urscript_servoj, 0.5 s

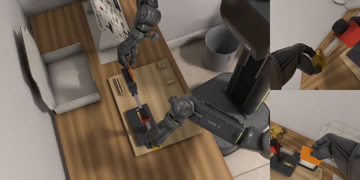R joints 116 50 -115 120 55 -53 104, 547 -121 273, 17 37 -91, 98 -19 11, 0, tips 13 33 104, 20 44 106, 5 45 104, -9 36 47, -18 35 43. L joints 74 43 -80 106 31 -77 57, 603 166 183, 21 22 -95, -98 12 -19, 30, tips 12 -16 104, 20 -59 105, 5 -59 105, -8 -36 47, -19 -35 42. Torso joints 712. Base. Camera 769 477 1289, -17 -43 -89, -87 49 -7
servoj([2.0221, 0.8697, -2.0084, 2.0994, 0.9623, -0.9309, 1.8126]) # right
rq_move(255) # right
set_thumb([0.013, 0.033, 0.104]) # right
set_index([0.020, 0.044, 0.106]) # right
set_middle([0.005, 0.045, 0.104]) # right
set_ring([-0.009, 0.036, 0.047]) # right
set_little([-0.018, 0.035, 0.043]) # right
servoj([1.3003, 0.7419, -1.3993, 1.8517, 0.5462, -1.3373, 0.9877]) # left
rq_move(160) # left
set_thumb([0.012, -0.016, 0.104]) # left
set_index([0.020, -0.059, 0.105]) # left
set_middle([0.005, -0.059, 0.105]) # left
set_ring([-0.008, -0.036, 0.047]) # left
set_little([-0.019, -0.035, 0.042]) # left
set_torso([0.712])
set_base([0.000, 0.000, 0.0000])

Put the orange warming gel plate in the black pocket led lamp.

servoj([2.0540, 0.8713, -1.9873, 2.0948, 1.0209, -0.9489, 1.7759]) # right
set_thumb([0.014, 0.044, 0.100]) # right
set_index([0.018, 0.037, 0.103]) # right
set_middle([0.005, 0.040, 0.102]) # right
set_ring([-0.009, 0.035, 0.047]) # right
servoj([1.3007, 0.7430, -1.3988, 1.8552, 0.5447, -1.3391, 0.9890]) # left
rq_move(206) # left
set_thumb([0.014, -0.029, 0.102]) # left
set_index([0.019, -0.053, 0.104]) # left
set_middle([0.005, -0.054, 0.104]) # left
set_ring([-0.008, -0.035, 0.047]) # left
set_little([-0.018, -0.035, 0.042]) # left
